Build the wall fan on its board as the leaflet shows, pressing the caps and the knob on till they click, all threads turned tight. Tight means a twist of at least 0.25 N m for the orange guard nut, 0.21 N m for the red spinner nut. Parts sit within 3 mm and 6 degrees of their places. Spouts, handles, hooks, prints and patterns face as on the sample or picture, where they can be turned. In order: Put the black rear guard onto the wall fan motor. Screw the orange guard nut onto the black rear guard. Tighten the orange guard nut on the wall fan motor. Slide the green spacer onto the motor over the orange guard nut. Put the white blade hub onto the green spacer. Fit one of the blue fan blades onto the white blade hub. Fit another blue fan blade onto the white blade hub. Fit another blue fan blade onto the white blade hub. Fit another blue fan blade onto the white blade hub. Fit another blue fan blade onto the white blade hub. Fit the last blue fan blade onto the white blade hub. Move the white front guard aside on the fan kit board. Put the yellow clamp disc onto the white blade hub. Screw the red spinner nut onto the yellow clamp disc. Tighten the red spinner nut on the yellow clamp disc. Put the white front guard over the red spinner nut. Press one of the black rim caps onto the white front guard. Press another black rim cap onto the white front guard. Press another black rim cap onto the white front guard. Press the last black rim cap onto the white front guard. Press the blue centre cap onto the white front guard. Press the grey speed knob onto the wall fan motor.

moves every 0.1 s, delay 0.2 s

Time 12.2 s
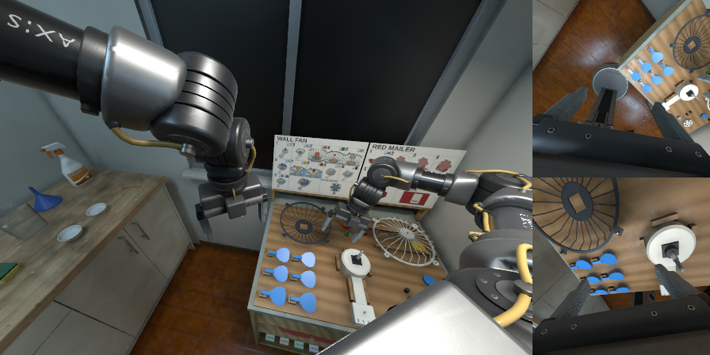C539 R567653349477597488594519472110e629570320 L485586311500600500593500536110e438487276 E478539

R475504516505495490500e461493533
R480501516506495491500e466490527
R485498515507496491500e472488521
R489497513506497493500e476488517
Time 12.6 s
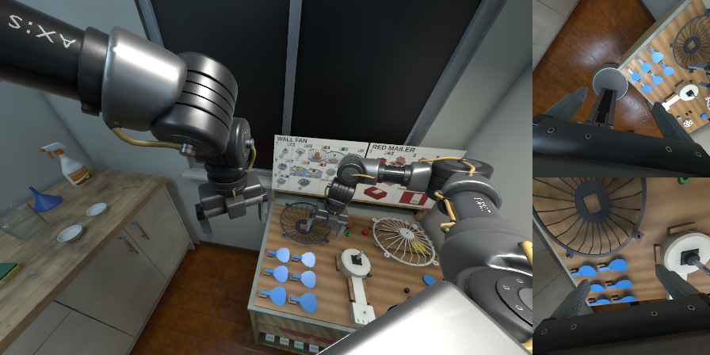C539 R557655355490599493598508480110e614568333 L485586311500600500593500536110e438487276 E478539

R493496511505497494500e480491513
R496497509503498496500e486492509
R497498505502499498500e492495505
R499499502501500499500e497497502
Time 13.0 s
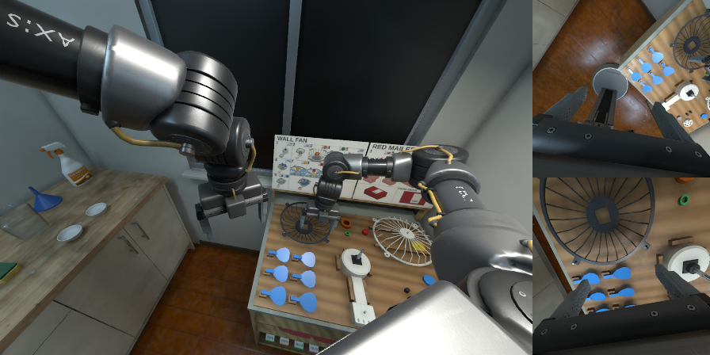C539 R554654360499600499599501484110e606564339 L485586311500600500593500536110e438487276 E478539

Re500500500
hold
R500500499
R500500500500500500460
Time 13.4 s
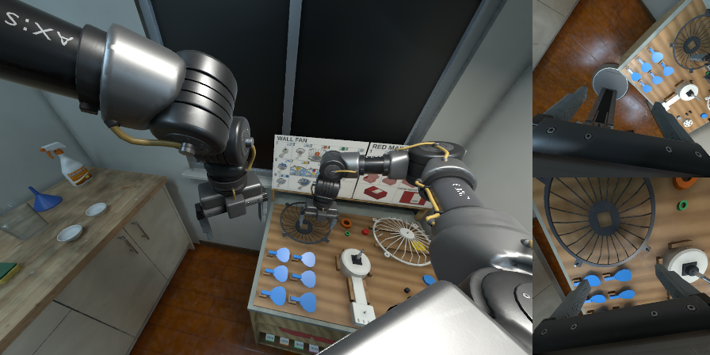C539 R553654360500600500599500484110e605563340 L485586311500600500593500536110e437487276 E478539

R495503502500499500460
R488508506500497500460
R477515512500492500460
R468521517500487500460
R460525520500481500466
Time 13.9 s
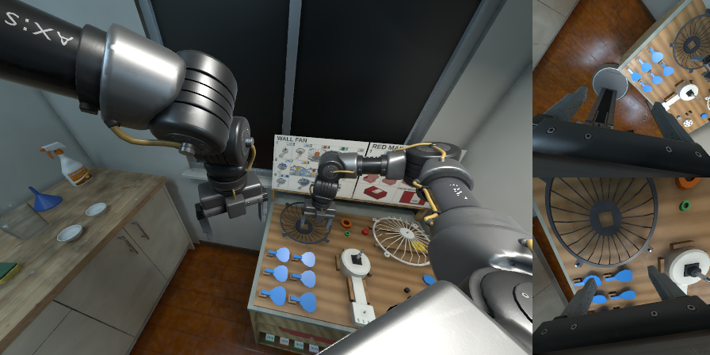C539 R550656362500600500599500487073e600565342 L485586311500600500593500536110e437487276 E478539

R457527522500478500500
R457527522500477500500
R460526521500478500500
R466521517501482500500
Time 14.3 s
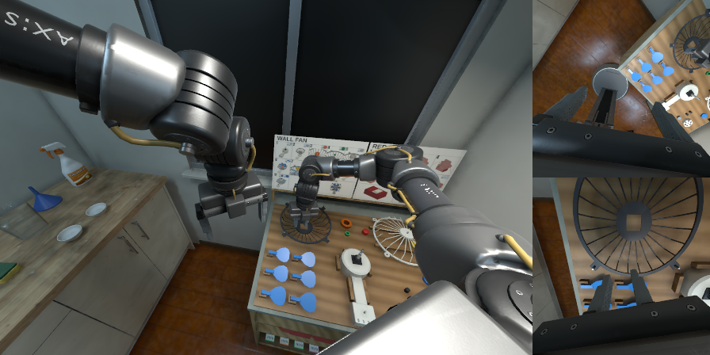C539 R536665370500600499599500512032e582571347 L485586311500600500593500536110e438487276 E478539

R474517513501488500500
R485509508501493500500
hold
hold
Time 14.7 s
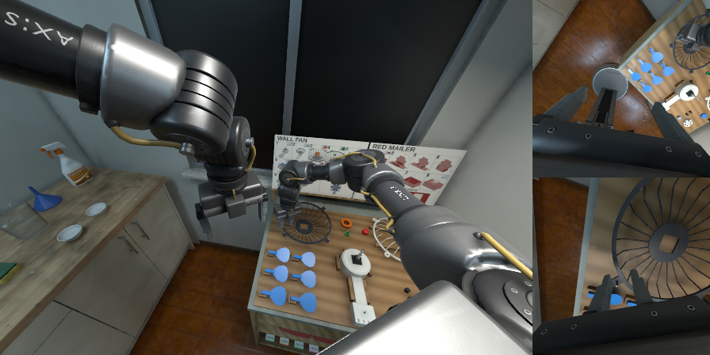C539 R524673376500600499594500533032e568575349 L485586311500600500593500536110e438487276 E478539

R501500500
hold
hold
R500506500e497500500
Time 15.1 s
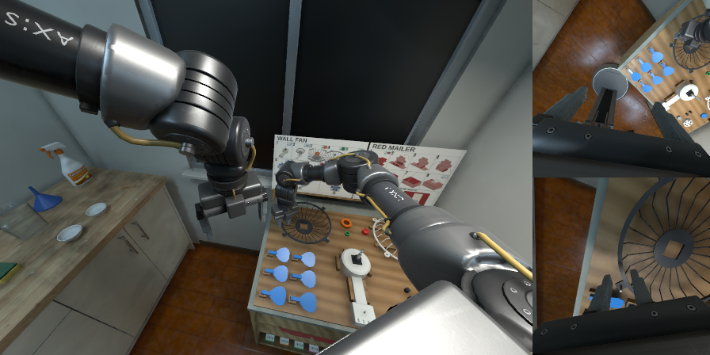C539 R523674377500600500594500535032e568575349 L485586311500600500593500536110e437487276 E478539

R500512499
R501517500
R501518500
R500515500
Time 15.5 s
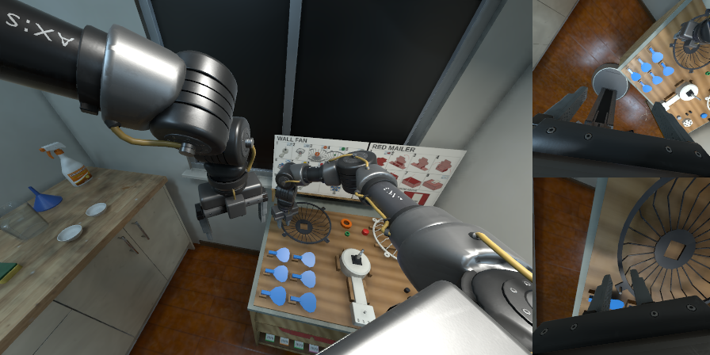C539 R523677377500600500594500535032e567577349 L485586311500600500593500536110e438487276 E478539

R499511499
R500506500500501500500
R500502500
hold
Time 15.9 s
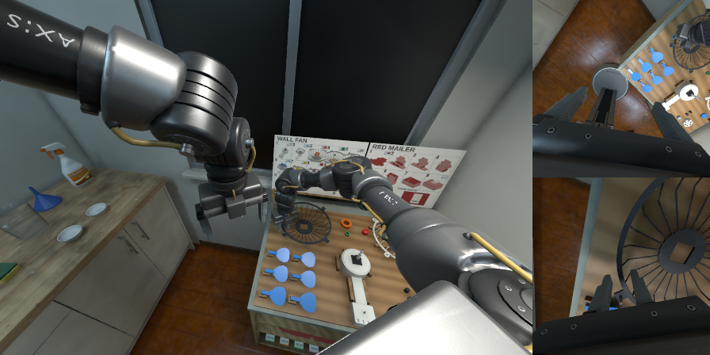C539 R523683377500600500594500535032e565580348 L485586311500600500593500536110e438487276 E478539

hold
hold
R500500500500500500468
hold
hold
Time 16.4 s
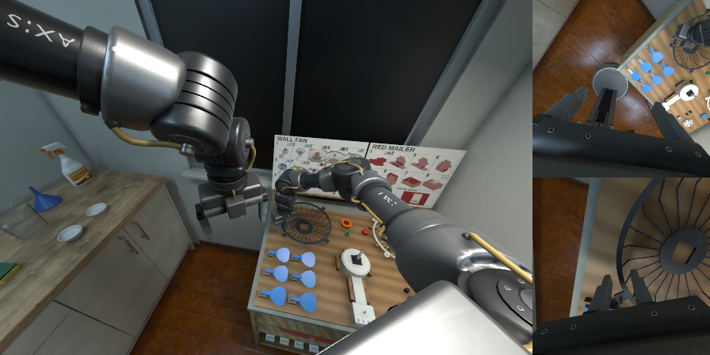C539 R523683377500600500594500534032e565580348 L485586311500600500593500536110e438487276 E478539

hold
hold
hold
R500496500
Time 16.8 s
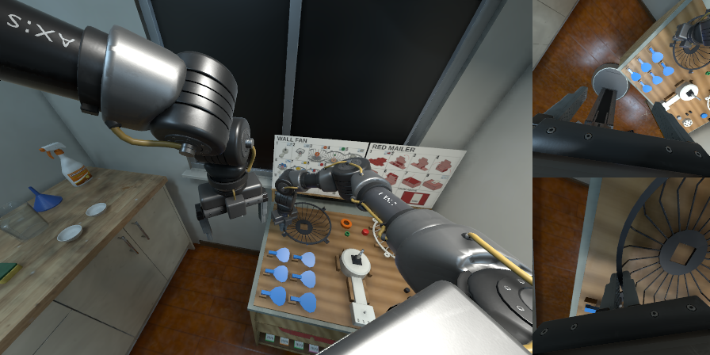C539 R523683377500600500594500534007e565580348 L485586311500600500593500536110e438487276 E478539

R500490500
R501480500500500500500
R501471498
R504462494
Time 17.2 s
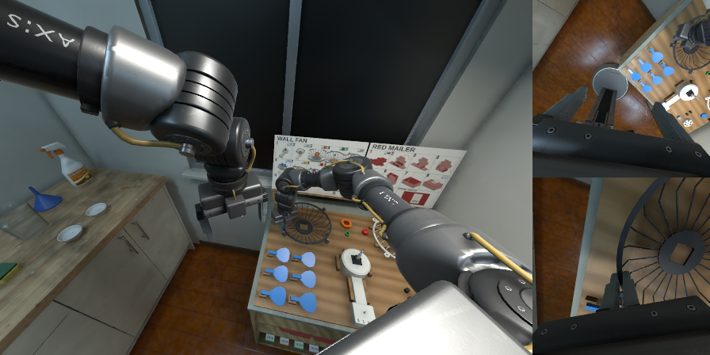C539 R523680377500600499594501534007e567578348 L485586311500600500593500536110e438487276 E478539

R509454489e523472503
R516452482e531469501
R521455475e535472498
R527460469e539472495
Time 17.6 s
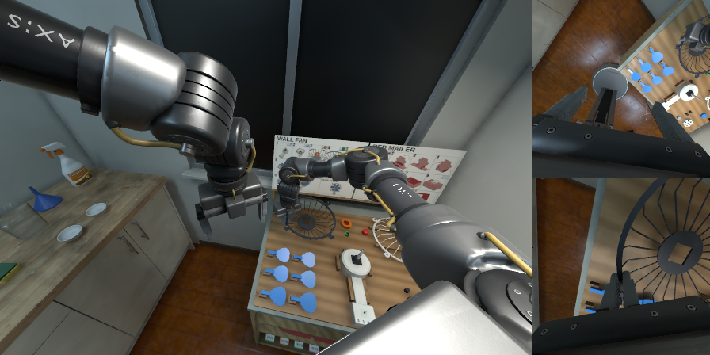C539 R526664373500600500594500534007e576569349 L485586311500600500593500536110e438487276 E478539

R530465465500501500500e539470493
R533470461e540472490
R534475459e538473487 Le500498500
R535478458499500499500e537478485
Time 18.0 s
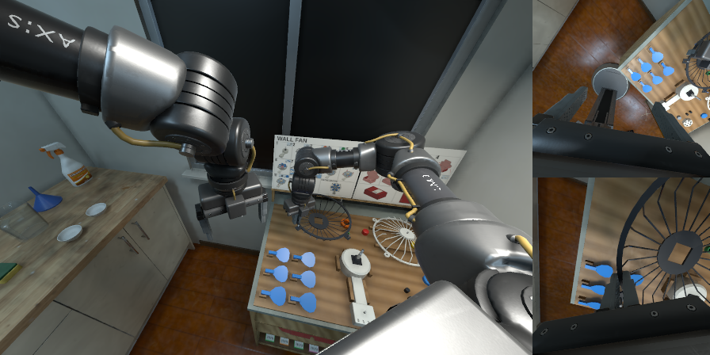C539 R537650360499600501594501533007e591558346 L485586311500600500593500536110e437487276 E478539

R535481458e534478484
R536482457e536482481
R536483457499501499500e537486479
R536489456e535495478
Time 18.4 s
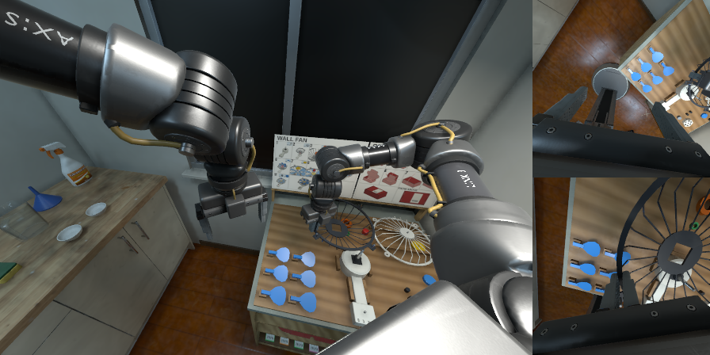C539 R550641345499600500594501533007e606549339 L485586311500600500593500536110e438487276 E478539

R535495458e535501477
R529504466e527506481
R519512478e515509489
R509513489
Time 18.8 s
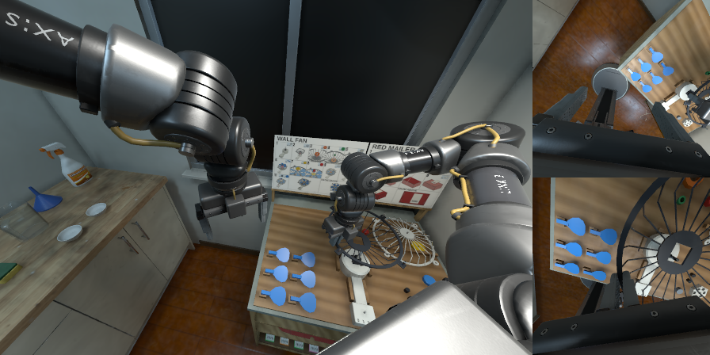C539 R563639329499600500595501532007e619549331 L485586311500600500593500536110e437487276 E478539

hold
hold
R499499500
hold
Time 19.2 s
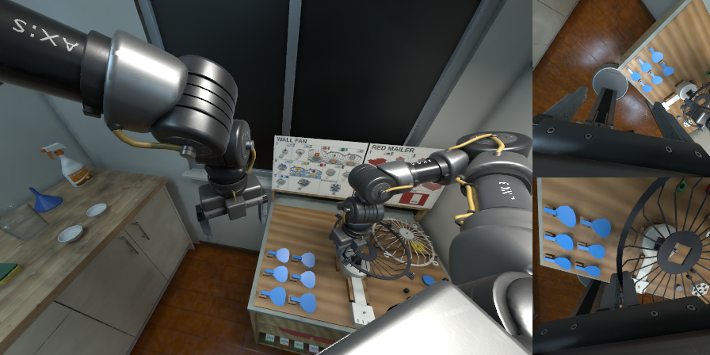C539 R565644326500600499595501532007e621552329 L485587311500600500593500536110e438488276 E478539

hold
hold
R500504501502500497500
R500510501502499495500
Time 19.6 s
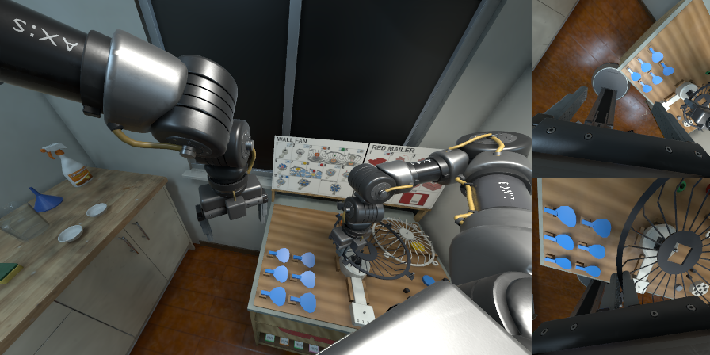C539 R565644326500600499595501532007e621552329 L485587311500600500593500536110e438488277 E478539

R500517501502499495500
R500524500
R500530500
R501534500
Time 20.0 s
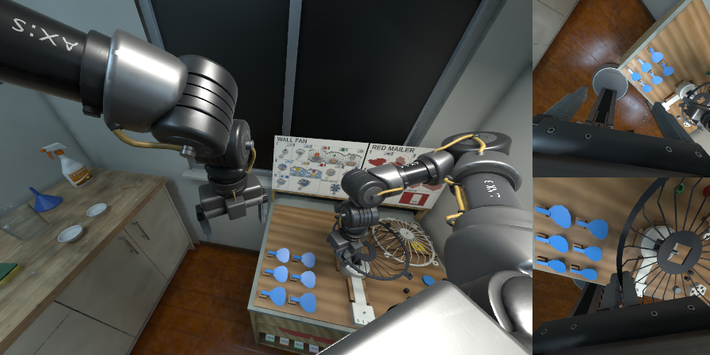C539 R565650326505600501594495533007e616555333 L485587311500600500593500536110e438488276 E478539

R501533500
R501530500
R500523500e496511503
R499517500
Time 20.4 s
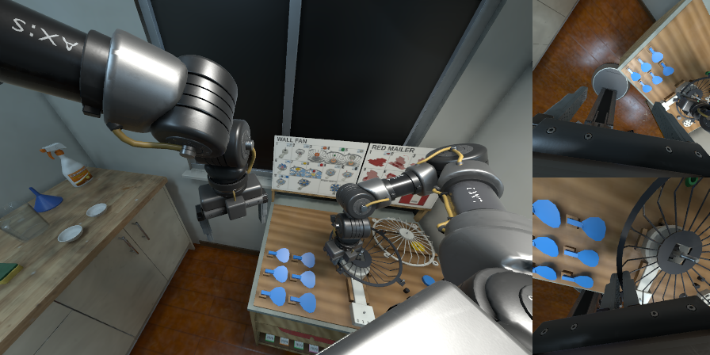C539 R565663326504600501594495533007e614564334 L485587311500600500593500536110e437488276 E478539

R499508499
hold
hold
hold
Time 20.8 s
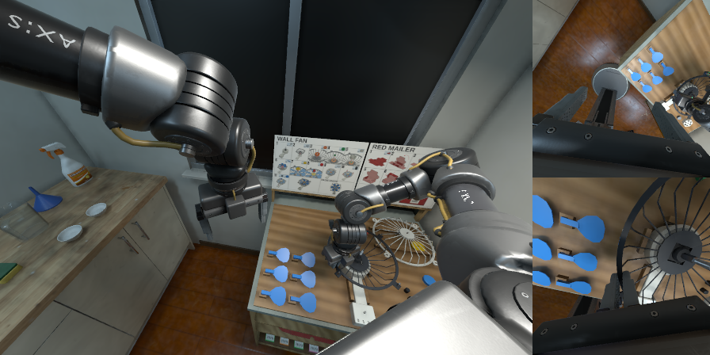C539 R565667326504600501594495533007e613565334 L485586311500600500593500536110e438487276 E478539

R501501500
R500503501500499499500
R500504501
R500504500
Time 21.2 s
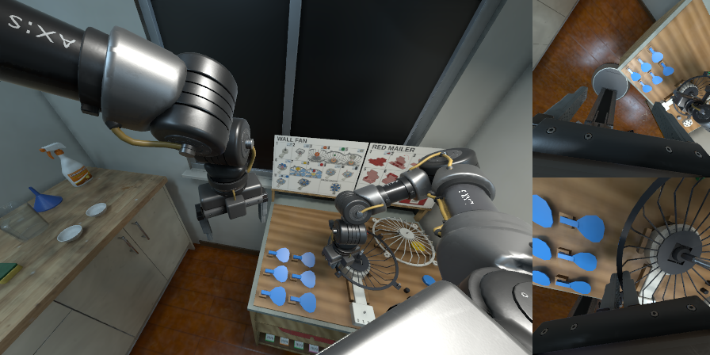C539 R565667326505600502594495533007e613566334 L485586311500600500593500536110e438487276 E478539

hold
hold
hold
R500501500500500500529
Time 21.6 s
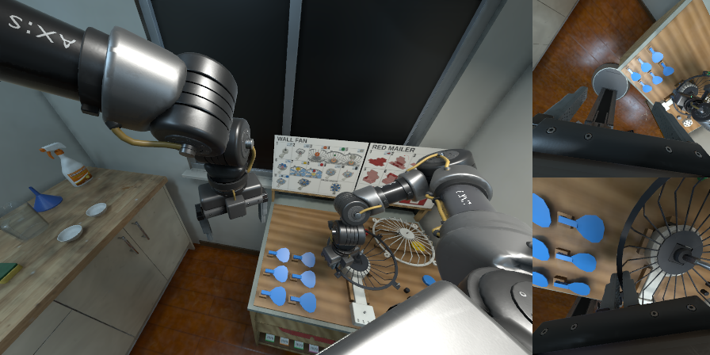C539 R565668326505600501594495534007e613566335 L485586311500600500593500536110e438487276 E478539

hold
hold
hold
hold
hold
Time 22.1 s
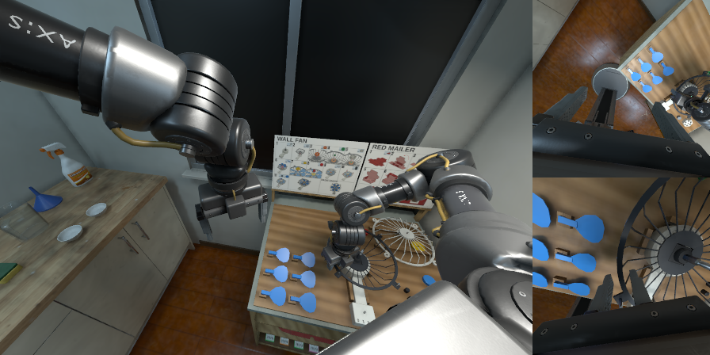C539 R565669326505600501594495534036e613566335 L485586311500600500593500536110e438487276 E478539

R500495500
R500487500
R502476504500497500500
R506468511500490500500
R512469524500483500500
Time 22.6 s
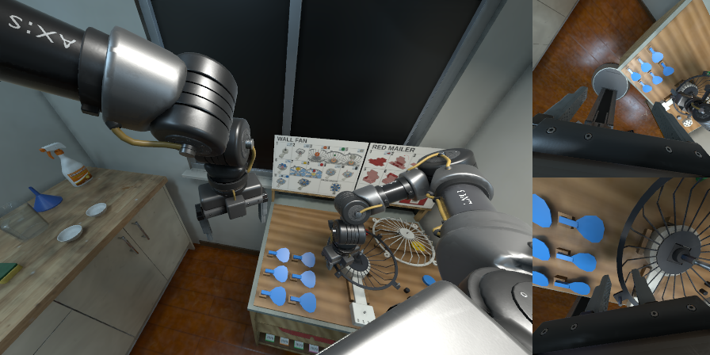C539 R565666326505600501594495534036e614564334 L485586311500600500593500536110e438487276 E478539

R519477538500477500500
R524489548499474501500
R526499552499471501500
R526506552499469501500e507497494
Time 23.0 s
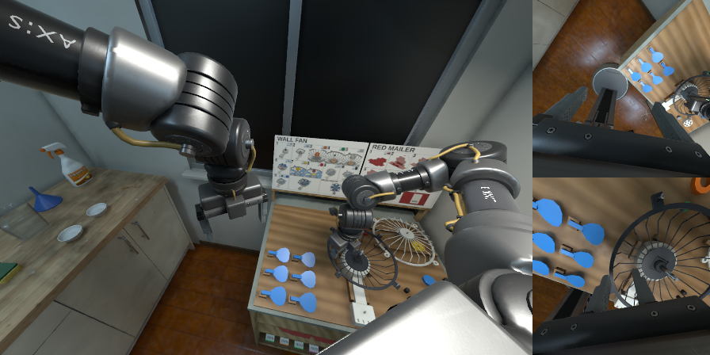C539 R571655337504600503583495555036e622557329 L485586311500600500593500536110e438487276 E478539

R526509552500468500500e499497500
R526511551500468500500
R526512550500468500500
R528514548500468500500
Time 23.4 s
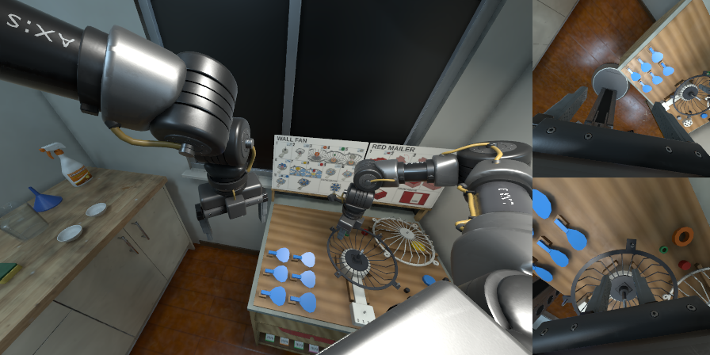C539 R581657357502600502554498584036e623556327 L485586311500600500593500536110e437487276 E478539

R531515548500467500500
R533518545499468500500
R535521541499469500500
R532527535500472500500e476525515
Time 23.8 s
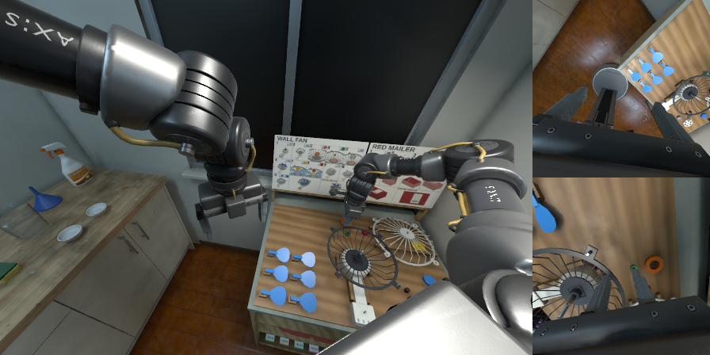C539 R593662376500600501515499599036e617559332 L485586311500600500593500536110e438487276 E478539

R528534528500474499500e472533513
R520537518500478499500
R511532510500484499500
R504523503500490500500
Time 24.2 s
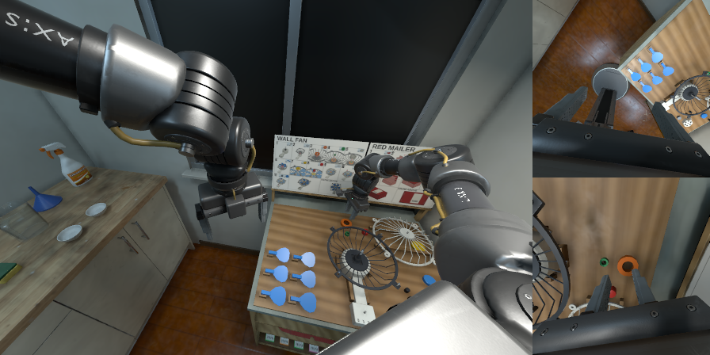C539 R605673389500600500478500598036e607569338 L485586311500600500593500536110e438487276 E478539

hold
R499503499
hold
hold
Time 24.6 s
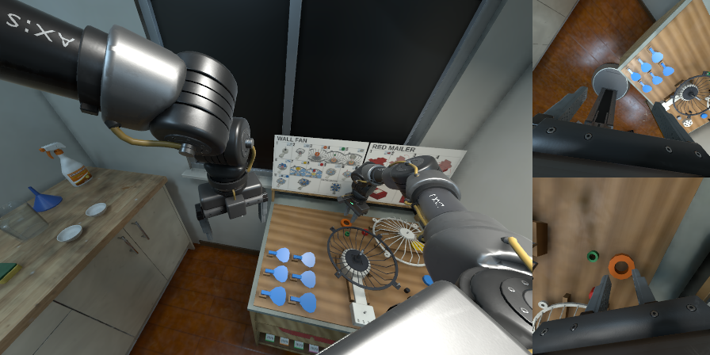C539 R607681390499600499467500594036e603574339 L485586311500600500593500536110e438487276 E478539

R500506500500500499532
R500512500
R499517500
R499517500501501500500
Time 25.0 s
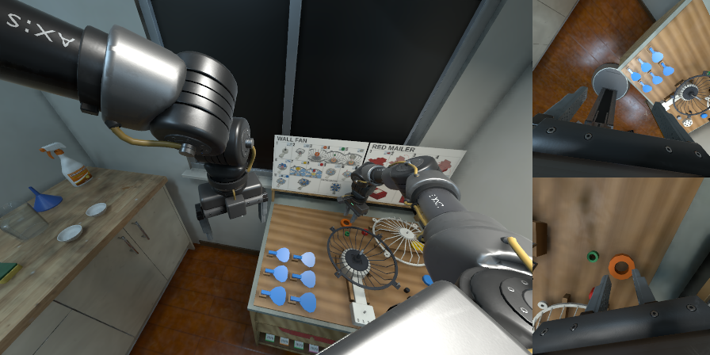C539 R607682391500600500467500594045e601576339 L485586311500600500593500536110e438487276 E478539

R499517500
R500516500
R500515500
R500513500
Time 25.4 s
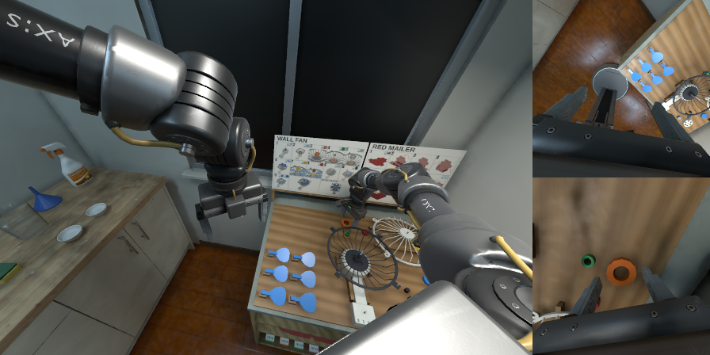C539 R607689390500600500468500595068e598582339 L485586311500600500593500536110e438487276 E478539

R499508500
hold
hold
hold
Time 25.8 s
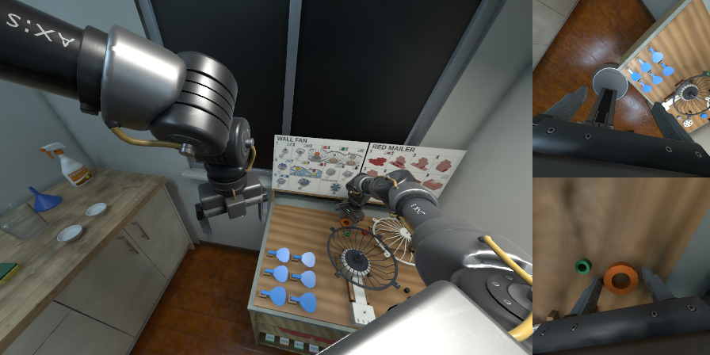C539 R607693390500600500468500595068e595586339 L485586311500600500593500536110e438487276 E478539

R500499500500500500460
R500500500500500500460
R500500500500500500460
R500500500500500500460
R500499500500500500460
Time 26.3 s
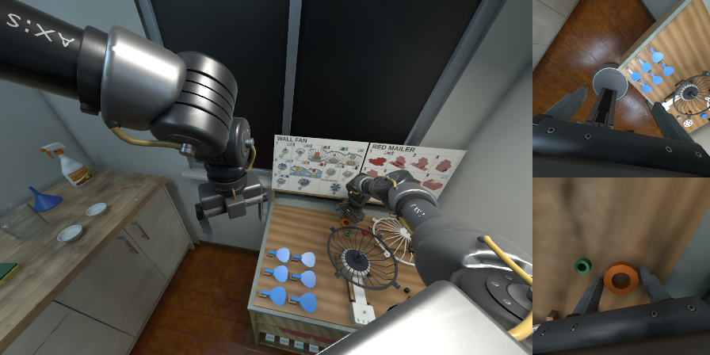C539 R607693390500600500468500595052e595586339 L485586311500600500593500536110e438487276 E478539

R500499500500500500490
R499495499500500500490
R499487499500499500490
R500476499500494500500
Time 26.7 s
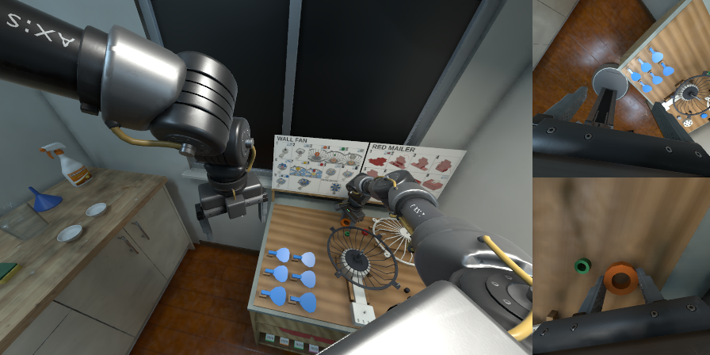C539 R607693390500600500468500595051e596585339 L485586311500600500593500536110e438487276 E478539

R501466497500486500500
R501458492499476500500e529462495
R500451485499468500500e537459488
R498452475499462500500
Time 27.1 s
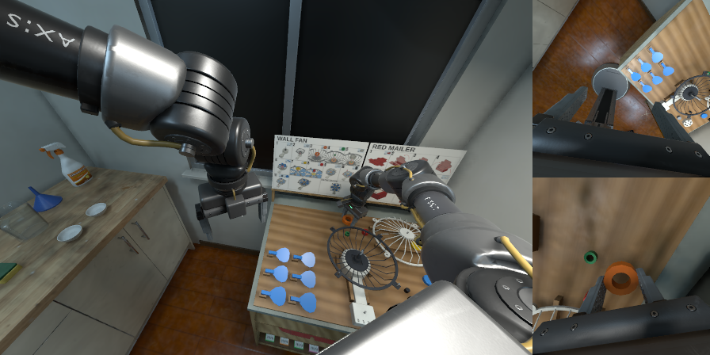C539 R607681389500600500452500588051e605573338 L485586311500600500593500536110e438487276 E478539

R496458465500459500500
R493467456499458500500
R490473451499457501500e539483469
R488478450499457500500e534489468
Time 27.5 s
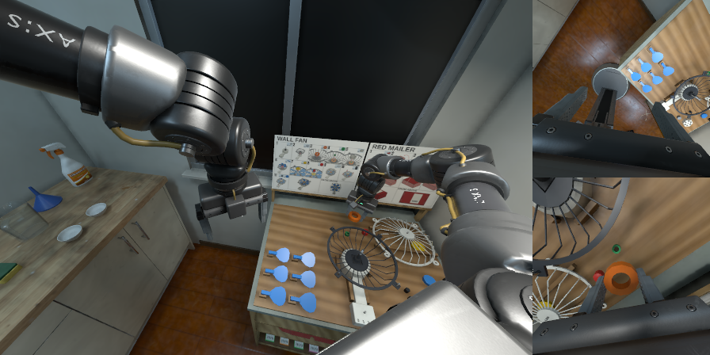C539 R605664377501600501414500552051e621559329 L485586311500600500593500536110e438487276 E478539

R488482449499457500500
R486484448499457500500
R485485447499459500500
R485487448499462500500
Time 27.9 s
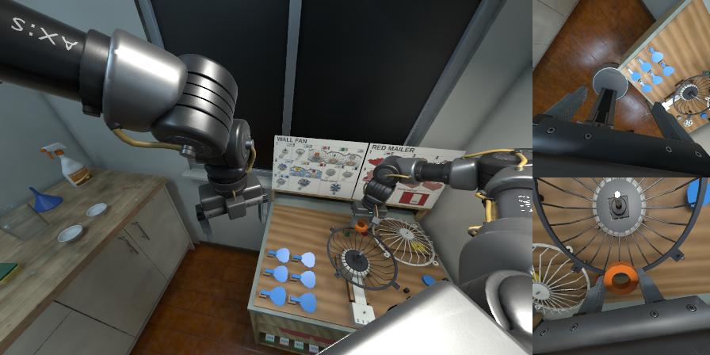C539 R600657358501600501400501496051e633556317 L485587311500600500593500536110e438488276 E478539

R487491452499467500500
R490497462499475501500
R493503474499482501500
R496506485499490500500
